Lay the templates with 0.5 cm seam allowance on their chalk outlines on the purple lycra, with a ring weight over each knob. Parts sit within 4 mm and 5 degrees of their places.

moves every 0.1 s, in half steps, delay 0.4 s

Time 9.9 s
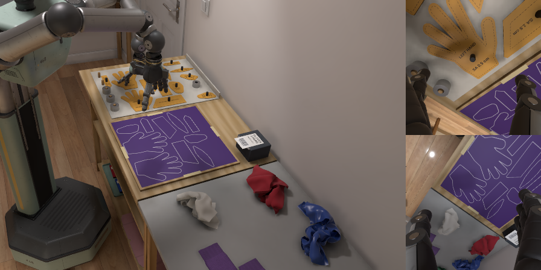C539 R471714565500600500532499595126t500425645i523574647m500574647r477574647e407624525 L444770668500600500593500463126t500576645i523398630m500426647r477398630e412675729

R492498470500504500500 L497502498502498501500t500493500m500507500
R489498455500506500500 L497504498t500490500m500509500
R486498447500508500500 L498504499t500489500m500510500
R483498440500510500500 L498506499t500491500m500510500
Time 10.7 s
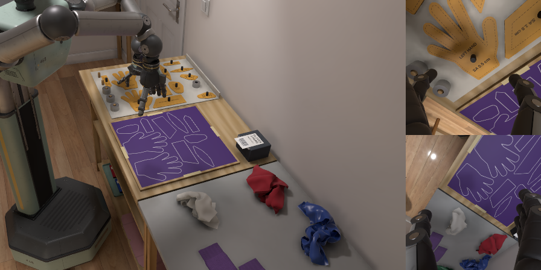C539 R469714555500600500537500593126t500425645i523574647m500574647r477574647e405624518 L443771668499600500593501464108t500564646i523398630m500438647r477398630e413676729

R464498420500514500500 L498510499t500493499m500511500
R462498421500514500500 L497508498t500492499m500511500
R459498422500514500500 L497510498t500491500m500512500
R454500423500516500500 L498510499501500503500t500491500m500512500
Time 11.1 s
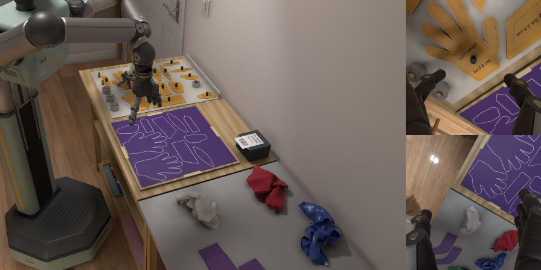C539 R464714539500600501546499589126t500425645i523574647m500574647r477574647e399624505 L443773668499600501593501464087t500556645i523398630m500452646r477398630e414676729

R453500425500516500500e454502451 L498510499t500491500m500512500
R452498430500514500500e453498457 L497510498t500491500m500505500
R449498435500514500500 L497510501t500491500m500505500
R449498439499514502500 L497508501t500490500
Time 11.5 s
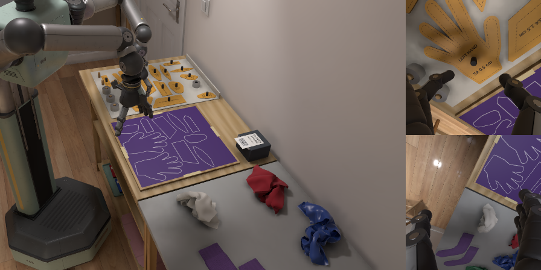C539 R456714522501600501555499583126t500425645i523574647m500574647r477574647e390624492 L443776668498600501593502464066t500548645i523398630m500465647r477398630e415677728

R451500445499514502500 L498508499t500489500
R454500451500512500500 L498508499502500501500t500498500i500499499m500505499r500499499
R456500457500512500500 L498508499t500491498i500501501m500516495r500501501
R460500461500510500500 L498506499t500498500i500499499m500499500r500499499
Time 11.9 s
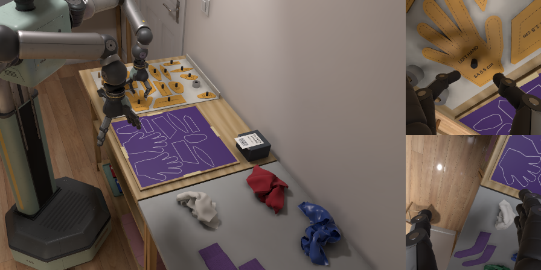C539 R445714507501600501564499576126t500425645i523574647m500574647r477574647e378624480 L443779668497600501593503464047t500538645i523398630m500473647r477398630e416678727

R465498469500508500500e467502486 L497504501t500495500
R470498476499506502500 L497504501i500498498r500498498
R475498484499506502500 L497504501
R486498492
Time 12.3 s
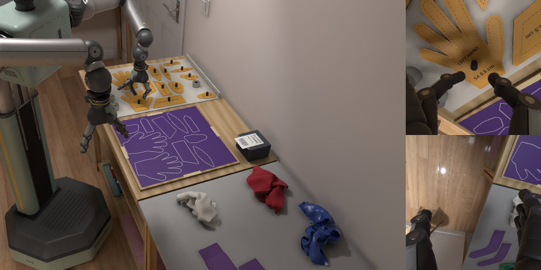C539 R436714496501600501571499570126t500425645i523574647m500574647r477574647e367627473 L443781668497600502593504464029t500530644i523399631m500483644r477399631e417679726

R495500497 Li500497497r500497497
hold
hold
hold
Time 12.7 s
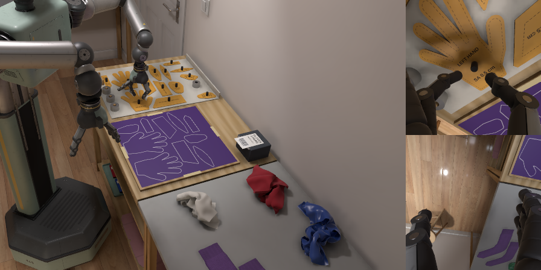C539 R430714491500600501575499566126t500425645i523574647m500574647r477574647e361628469 L443782668497600502593504464034t500527645i523399631m500475646r477399631e417680726

hold
R496496500
R494496499
hold
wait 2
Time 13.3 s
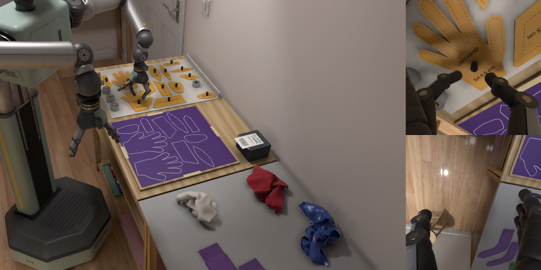C539 R430714491500600501575499566126t500425645i523574647m500574647r477574647e360628469 L443782668497600502593504464034t500527645i523399631m500475646r477399631e417680726

L497512501499500502500t500497500i500498498m500503500r500498498
L496524503t500496500m500505500
L496530503t500496500
L497528501500500500500t500496500m500505500
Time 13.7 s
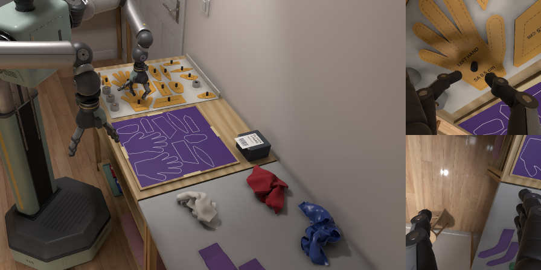C539 R430714491500600501575499567126t500425645i523574647m500574647r477574647e360628469 L443782668497600502593504464034t500527645i523399631m500475646r477399631e417680726

L498522499t500496500m500505500
L498512499t500496500m500505500
L497504501t500496500m500505500
Lt500496500m500505500
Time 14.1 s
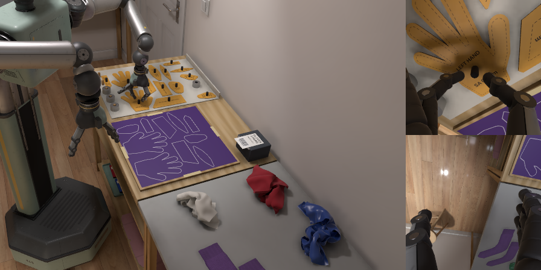C539 R430714491500600501575499567126t500425645i523574647m500574647r477574647e360628469 L443787669495600502593505464026t500523645i523400631m500479646r477400631e418681726

Lt500496500m500505500
Lt500496500m500505500
Lt500496500m500505500
Lt500498499i500498498m500504498r500498498
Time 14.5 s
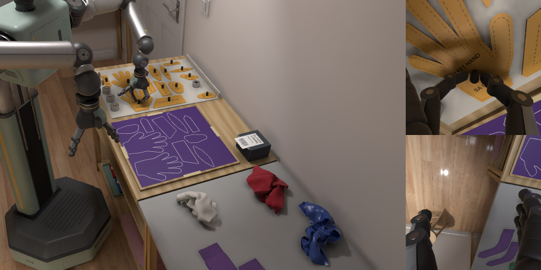C539 R430714491500600501575499567126t500425645i523574647m500574647r477574647e360628469 L443790669495600502593505464016t500519645i523400631m500485646r477400631e419682725

Lt500494497i500501500m500511494r500501500
Lt500489495i500503503m500518491r500503503
Lt500488495i500505504m500518491r500505504
Li500505504r500505504
L498496499i500505504r500505504
L498482499i500505503r500505503
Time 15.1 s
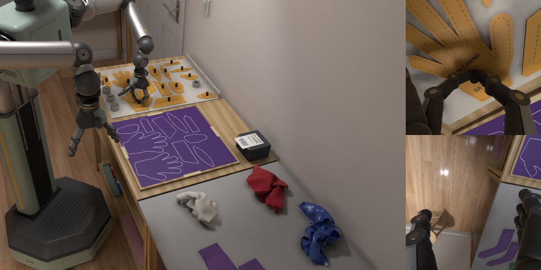C539 R430714491500600501575499567126t500425645i523574647m500574647r477574647e360628469 L443790669495600502593505464010t500516645i523401633m500489646r477401633e419682725

L498466499
L497456496i500503502r500503502
L502454485500502500500i500506503r500506503
L511460456500512500500e539496476
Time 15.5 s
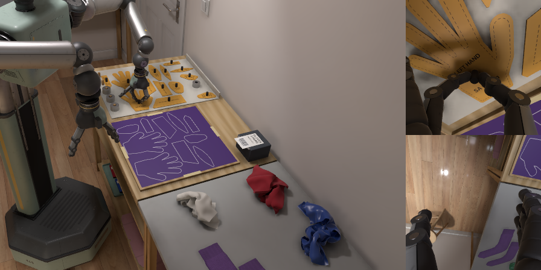C539 R430714491500600501575499567126t500425645i523574647m500574647r477574647e360628469 L443790669495600502593505464008t500516644i523407637m500490646r477407637e419682725

L520466424500522500500
L525478399500534500500i500505502r500505502
L524492383500544500500e605502403
L527496378500550500500i500505502m500517492r500505502e610474383
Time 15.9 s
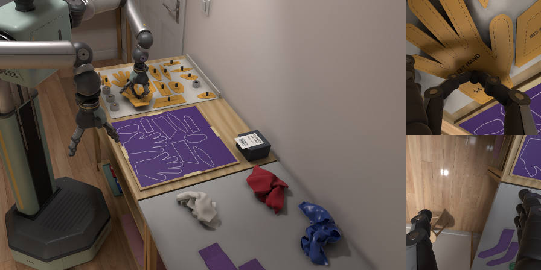C539 R430713491500600501575499567126t500425645i523574647m500574647r477574647e360628469 L443781667496600501593505463008t500516644i523412641m500490646r477412641e418680726

L528496380500552500500e599460370
L526498384500556500500e579468372
L526498384500558500500e563472368
L527496382498560499500e551480368
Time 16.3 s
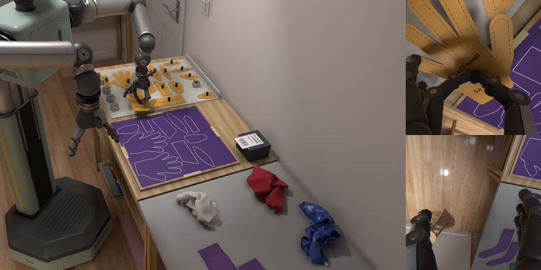C539 R430714491500600501575500567126t500425645i523574647m500574647r477574647e360628469 L448777646496600502581505442008t500516644i523419644m500490646r477419644e436681711

L528496380498562499500e535488373
L527500382498562499500e522494375
L528498380498560499500
L527498382498558499500
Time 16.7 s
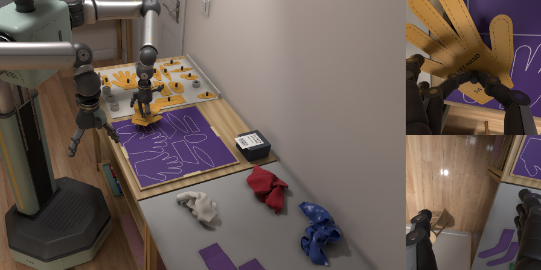C539 R430714491500600501575500567126t500425645i523574647m500574647r477574647e360628469 L455777620497600504550505413008t500515644i523422645m500490646r477422645e454674682

L525498381498556499500
L527500382498550499500
L528502385498546499500
L525506395498540499500
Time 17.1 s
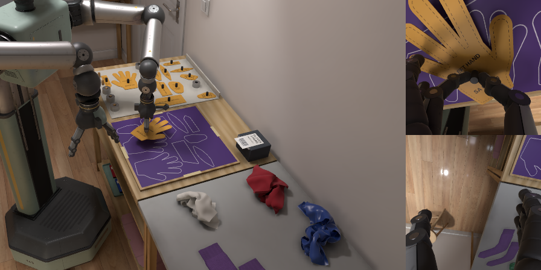C539 R430714491500600501575499567126t500425645i523574647m500574647r477574647e360628469 L462777594499600505505505400008t500515644i523422645m500490646r477422645e460671655

L522514412498530499500
L513524443498516499500
L507528472
L504518493
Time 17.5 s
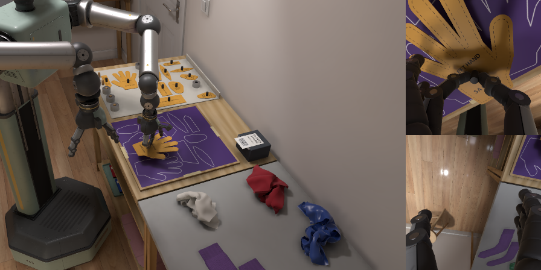C539 R430714491500600501575499567126t500425645i523574647m500574647r477574647e359628469 L469777567500600505466505406008t500515644i523422645m500490646r477422645e457672628

L501504503
L500498504499500497500
hold
hold
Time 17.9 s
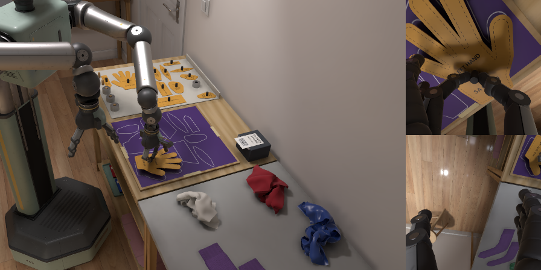C539 R430714490500600501575499567126t500425645i523574647m500574647r477574647e360628469 L472782552501600505453505412008t500515644i523422645m500490646r477422645e450676612

hold
hold
L500498504
L501498507
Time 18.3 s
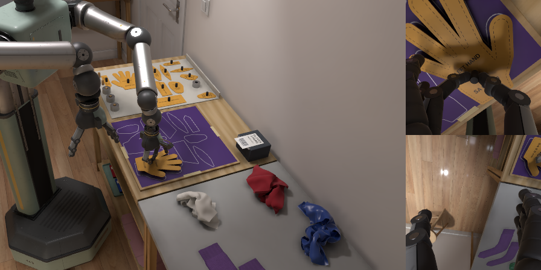C539 R430714491500600501575499567126t500425645i523574647m500574647r477574647e360628469 L472783552502600504453505412008t500515644i523422645m500490646r477422645e450677611

hold
hold
hold
L496506503498500495500
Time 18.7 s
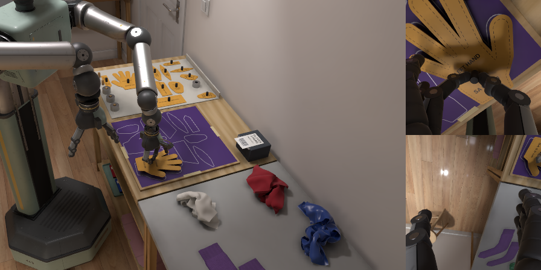C539 R430714491500600501575499566126t500425645i523574647m500574647r477574647e359628469 L473783552502600504453505412008t500515644i523422645m500490646r477422645e450677611

L495514502499500490500
L495518502499498493500
L496518500
L496514503499500497500
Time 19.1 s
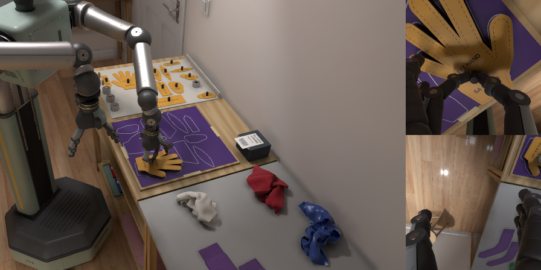C539 R430714491500600501575499567126t500425645i523574647m500574647r477574647e360628469 L473783553503600504453505412008t500515644i523422645m500490646r477422645e450677612

L498508503
hold
hold
Lt500491497m500513495
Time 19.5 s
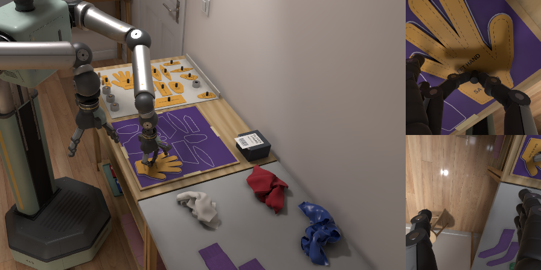C539 R430714491500600501575499567126t500425645i523574647m500574647r477574647e360628469 L472788552507600504454507412008t500515644i523422645m500490646r477422645e450679612

Lt500497499m500505498
Lt500501500m500499500
hold
Lt500501500
Lt500501500m500500499
Lt500503500m500498500
hold
Lm500498500
Li500489494m500496500r500489494
Li500483491r500483491
hold
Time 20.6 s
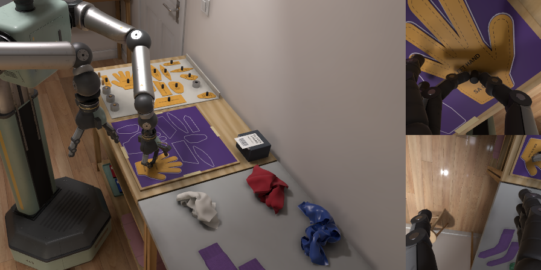C539 R430714491500600501575499567126t500425645i523574647m500574647r477574647e360628469 L472788553508600504454507412014t500518644i523422645m500487646r477422645e450679612

Li500488492r500488492
Li500491493r500491493
Li500493494r500493494
L499496502t500503500i500495496m500497500r500495496
L499482502t500506500m500493500
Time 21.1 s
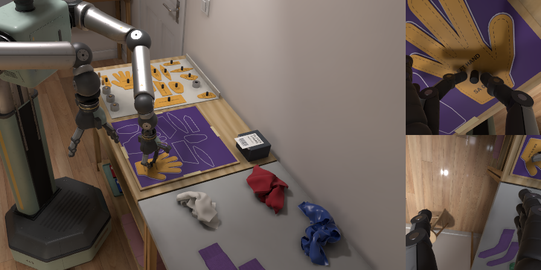C539 R430714491500600501575499567126t500425645i523574647m500574647r477574647e360628469 L472788553508600504454507412019t500520644i523408637m500483646r477408637e450679612

L499464506t500506500
L497454521500498500500m500495500
L493454542499496502500
L491464577499490502500
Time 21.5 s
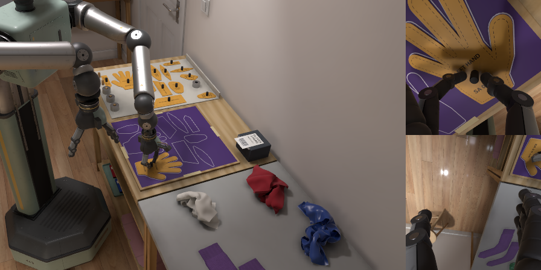C539 R430714491500600501575499567126t500425645i523574647m500574647r477574647e360628469 L472788552508600504454507412021t500520644i523399630m500482646r477399630e450679612

L487476609500484500500
L484488626502478501500
L483494628501476503500
L482498625501476503500
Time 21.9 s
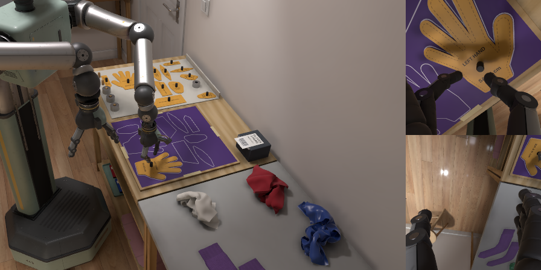C539 R430714491500600501575499567126t500425645i523574647m500574647r477574647e360628469 L472780557508600504455507411033t500526644i523397629m500476646r477397629e453673618

L483500628501474503500
L482500625499472502500
L479500628499470502500
L474500628501468503500
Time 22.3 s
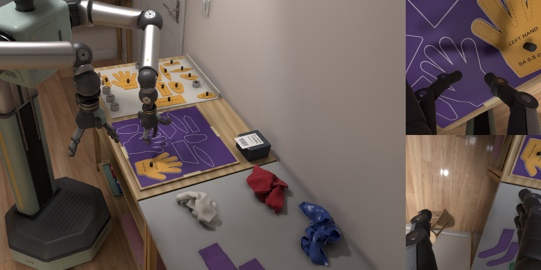C539 R430714491500600501575499567126t500425645i523574647m500574647r477574647e360628469 L469777582506600505469506405033t500526644i523397629m500475646r477397629e459669643

L472500627501468503500
L469498625501468503500
L467498624501468503500
L462498621500468500500
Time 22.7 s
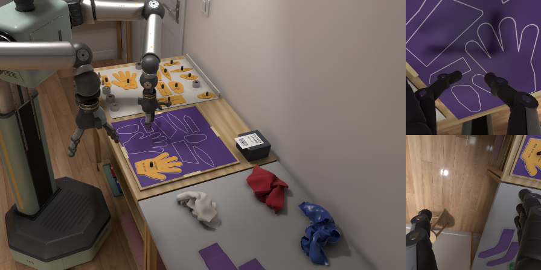C539 R430714491500600501575499567126t500425645i523574647m500574647r477574647e359628469 L465777610504600505490505401033t500526644i523397629m500475646r477397629e458669670

L457498621500468500500
L456498620501468503500
L452500618501468503500
L448500617500470500500
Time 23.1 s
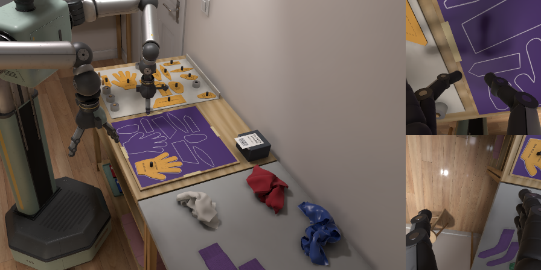C539 R430714491500600501575499567126t500425645i523574647m500574647r477574647e360628469 L458777637501600505515505401033t500526644i523397629m500475646r477397629e447670697

L445498614500470500500
L443498613499472502500
L443500615499474502500
L441500614500474500500e367492533
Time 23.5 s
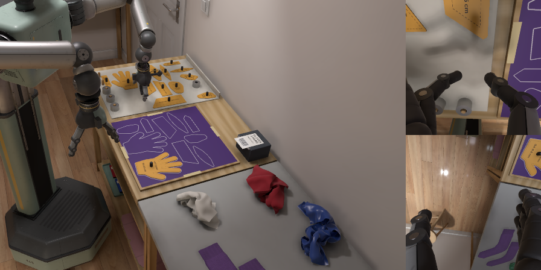C539 R430714491500600501575499567126t500425645i523574647m500574647r477574647e360628469 L448777664499600505538505408033t500526644i523397629m500475646r477397629e426673721

L443500610500476500500e379476519
L448506601502482501500
L455514589500484500500
L466522564500490500500
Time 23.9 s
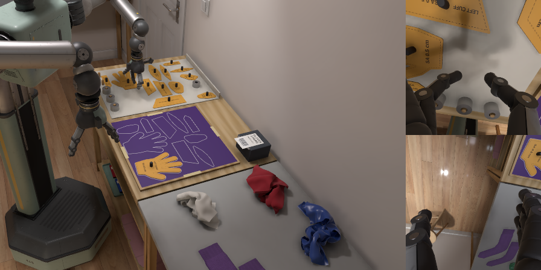C539 R430713491500600501575499567126t500425645i523574647m500574647r477574647e360628469 L436777689497600503557504418033t500526644i523397629m500475646r477397629e393676736

L479526537
L489518515
hold
hold
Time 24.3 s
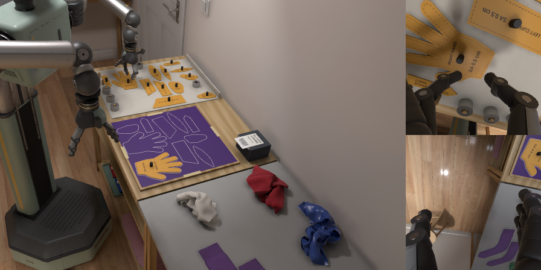C539 R430714491500600501575499566126t500425645i523574647m500574647r477574647e360628469 L424779712496600502569504428034t500526644i523397629m500475646r477397629e370672739

hold
hold
hold
hold
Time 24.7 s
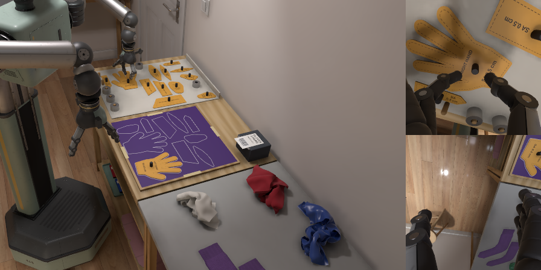C539 R430714491500600501575500567126t500425645i523574647m500574647r477574647e360628469 L422783717496600502570504429034t500526644i523397629m500475646r477397629e367672739

L498498495
hold
hold
L497510498501498498500e500508500
L497522498t500497500m500503500
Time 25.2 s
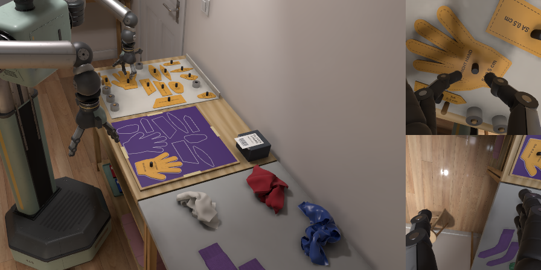C539 R430714491500600501575499567126t500425645i523574647m500574647r477574647e360628469 L422783717496600503570504429034t500526644i523397629m500475646r477397629e367672739

L497528498t500496500m500504500
L496526500m500504500
L497520501t500496500m500504500
L498510499t500496500m500504500
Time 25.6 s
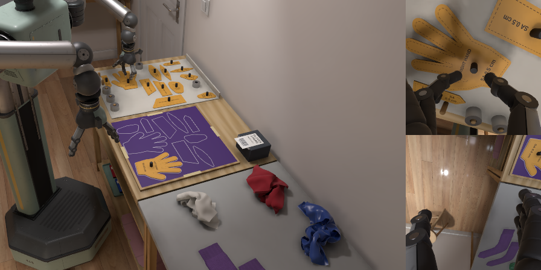C539 R430714491500600501575499567126t500425645i523574647m500574647r477574647e360628469 L422784716497600503570504429034t500526644i523397629m500475646r477397629e367672739

L497504498m500504500
Lt500496500m500504500
Lm500504500
Lt500496500m500504500
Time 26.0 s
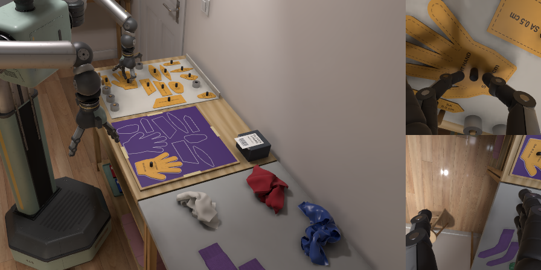C539 R430714491500600501575499567126t500425645i523574647m500574647r477574647e360628469 L422789716497600503570504429026t500522644i523397629m500479646r477397629e370673739

Lm500504500
Lt500496500m500504500
Lm500504500
Lt500499500m500503499
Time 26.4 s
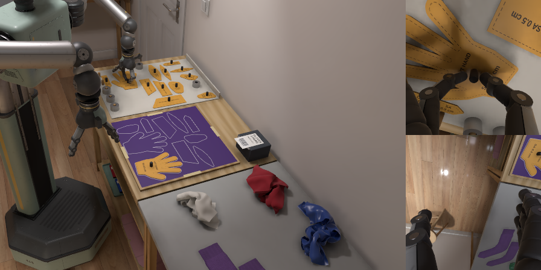C539 R430714491500600501575500567126t500425645i523574647m500574647r477574647e360628469 L421790716497600503570504429017t500518644i523397629m500484646r477397629e371673739

Lt500495498i500502502m500510496r500502502
Lt500490496i500506505m500517492r500506505
Lt500489495i500508506m500518491r500508506
Lt500488495i500507505m500518492r500507505
Lt500488495i500506505r500506505
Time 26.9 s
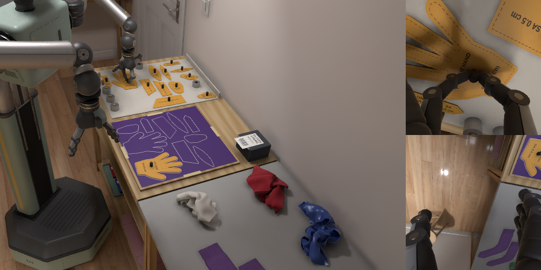C539 R430714491500600501575499567126t500425645i523574647m500574647r477574647e360628469 L421790716497600503570504429011t500516645i523397629m500487647r477397629e371673739

Li500507504r500507504
Li500507504r500507504
Li500504503r500504503
hold
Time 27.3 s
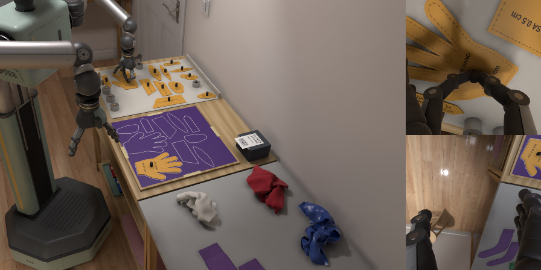C539 R430714491500600501575500567126t500425645i523574647m500574647r477574647e360628469 L421790716497600503570504429008t500515644i523406636m500489646r477406636e371673739

L498494499
L498480499
L498466499
L501456494e484496500
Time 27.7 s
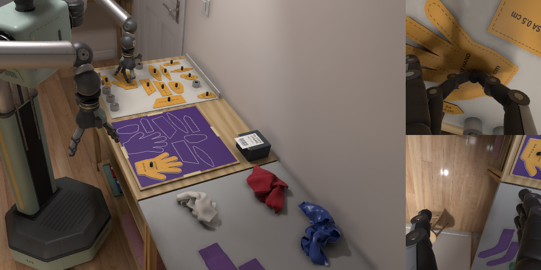C539 R430714491500600501575500567126t500425645i523574647m500574647r477574647e360628469 L421790716497600503570504429008t500515644i523414642m500489646r477414642e371673739

L504452484e488502500
L520458456500510500500
L535468426502520501500
L546480402502528501500
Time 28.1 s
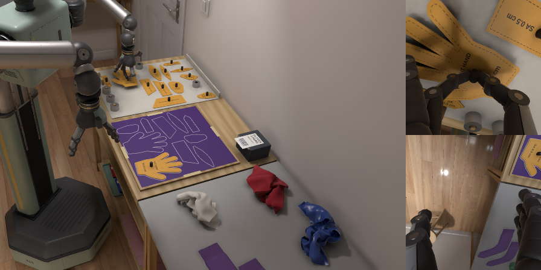C539 R430714491500600501575500567126t500425645i523574647m500574647r477574647e360628469 L422785716497600503570504429008t500514644i523411640m500489646r477411640e369672739

L553492390500534500500
L553498385500542500500
L551498384500544500500
L547498384500546500500
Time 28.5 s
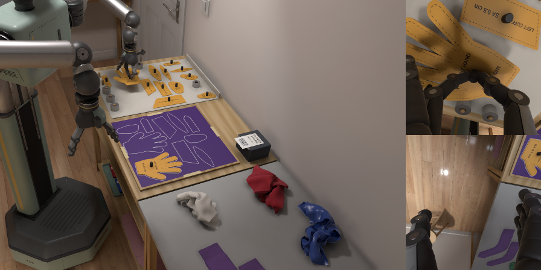C539 R430713491500600501575499566126t500425645i523574647m500574647r477574647e360628469 L428777704498600504563504422008t500514644i523411640m500489646r477411640e374673739

L545498383500548500500
L542498381497550501500e629504417
L536498378497550501500
L529498379498550499500
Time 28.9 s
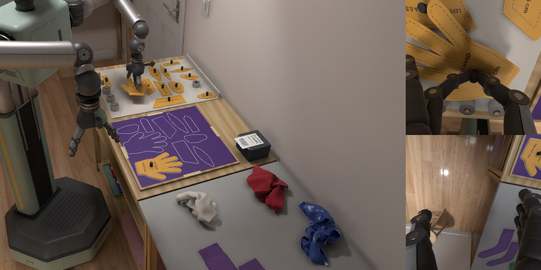C539 R430714491500600501575500567126t500425645i523574647m500574647r477574647e360628469 L440777679499600505536505407008t500514644i523411640m500489646r477411640e403675734

L521498377500550500500e599504388
L518498375500550500500e594486374
L512498376500548500500e578486374
L508498376498546499500e561494376
